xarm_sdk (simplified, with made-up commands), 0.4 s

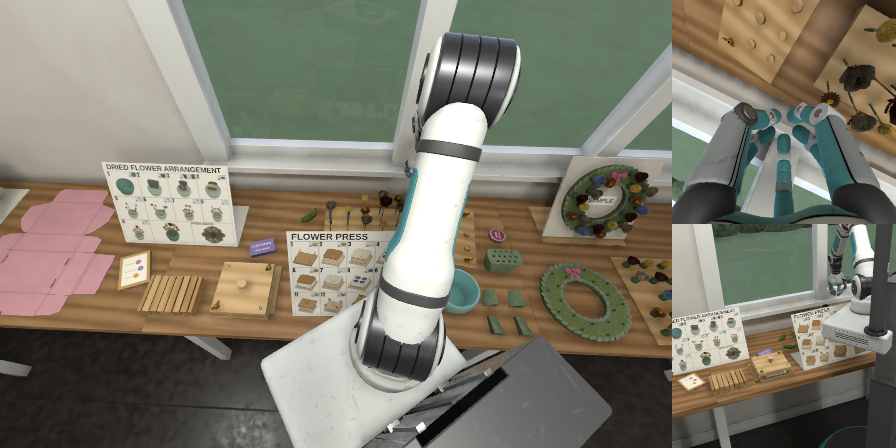R 448 -452 237, 7 -27 -96, 90 43 -5, 22, tips 0 -19 146, 19 -6 146, 11 16 146, -11 16 146, -18 -6 146. Base. Camera 4 147 943, 49 -30 -82, -52 -86 0
arm.set_servo_cartesian([447.7, -452.4, 236.7, -176.9, 15.9, 116.4])
arm.set_gripper_position(120)
arm.move_thumb(0.0, -19.1, 146.4)
arm.move_index(18.7, -6.2, 146.1)
arm.move_middle(11.0, 15.5, 146.3)
arm.move_ring(-11.4, 15.6, 146.5)
arm.move_little(-18.5, -5.8, 146.2)
base.move(0.0, 0.0, 0.0)

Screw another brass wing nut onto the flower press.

arm.set_servo_cartesian([383.6, -538.2, 174.9, -172.7, 8.8, 128.7])
arm.move_thumb(0.0, -18.7, 146.4)
arm.move_index(19.1, -5.5, 146.1)
arm.move_middle(11.1, 15.6, 146.3)
arm.move_ring(-11.3, 16.1, 146.5)
arm.move_little(-18.6, -5.0, 146.1)
base.move(0.0, -0.1, 0.0)
